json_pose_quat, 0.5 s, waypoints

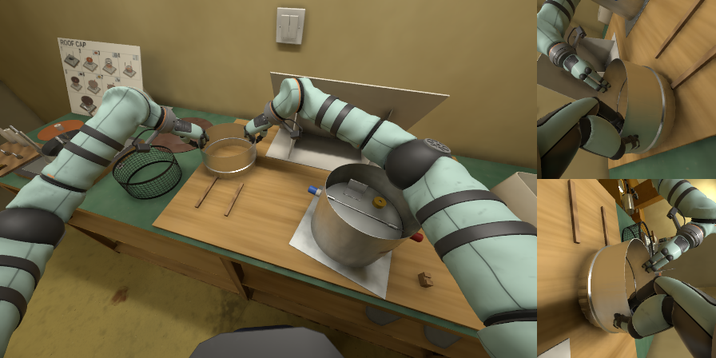R 672 3 91, 42 4 -91, -11 99 0, 0, tips 13 34 104, 18 42 105, 3 43 105. L 656 181 90, 42 4 -91, -10 99 0, 0, tips 13 -34 104, 17 -43 105, 4 -43 105. Base. Head -4 36. Camera 189 -5 446, 66 -5 -75, -6 -100 1
{"right": {"position": [0.672, 0.003, 0.091], "rotation": [0.217, -0.053, 0.975, 0.011], "gripper": 0.000, "thumb": [0.013, 0.034, 0.104], "index": [0.018, 0.042, 0.105], "middle": [0.003, 0.043, 0.105]}, "left": {"position": [0.656, 0.181, 0.090], "rotation": [0.213, -0.049, 0.976, 0.011], "gripper": 0.000, "thumb": [0.013, -0.034, 0.104], "index": [0.017, -0.043, 0.105], "middle": [0.004, -0.043, 0.105]}, "base": [0.000, 0.000, 0.000], "head": [-0.062, 0.636]}

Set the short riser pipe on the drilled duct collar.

{"right": {"position": [0.672, 0.003, 0.102], "thumb": [0.019, 0.070, 0.079], "index": [0.015, 0.017, 0.089], "middle": [0.004, 0.029, 0.096]}, "left": {"position": [0.655, 0.181, 0.101], "rotation": [0.213, -0.050, 0.976, 0.012], "thumb": [0.018, -0.069, 0.080], "index": [0.016, -0.019, 0.090], "middle": [0.004, -0.029, 0.097]}}
